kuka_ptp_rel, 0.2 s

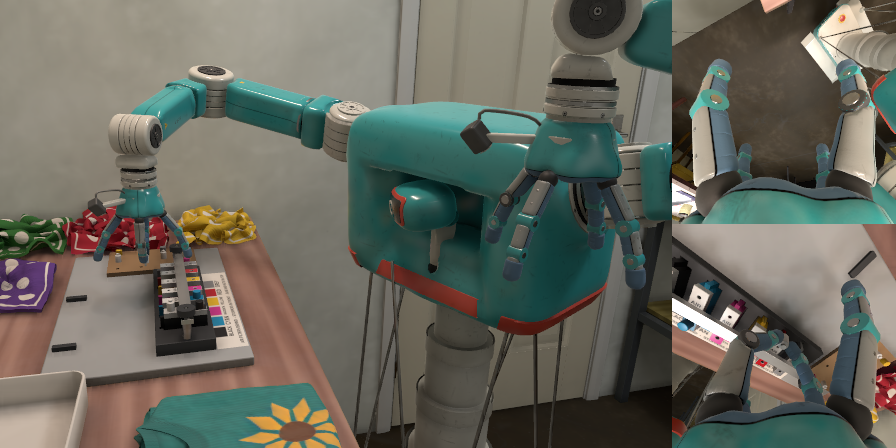R joints 84 82 -83 108 -81 79 -20, 444 -371 111, 1 0 -100, -47 -88 -1, 7, tips 0 -10 123, 77 0 122, 0 11 123, -75 0 121. L joints 100 94 -61 124 -57 104 -32, 317 333 301, 1 1 -100, 0 -100 -1, 126, tips 0 73 123, 73 0 123, 0 -73 123, -73 0 123. Torso joints 380. Base. Camera 817 598 488, -62 -73 -30, -77 64 3

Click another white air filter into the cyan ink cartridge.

R: PTP_REL {A1 1.51, A2 -6.69, A3 0.97, A4 1.39, A5 -1.07, A6 1.01, A7 8.51}
R: GRIP(0.0)
L: PTP_REL {A1 -0.03, A2 0.05, A3 0.00, A4 0.00, A5 -0.01, A6 -0.01, A7 -0.06}
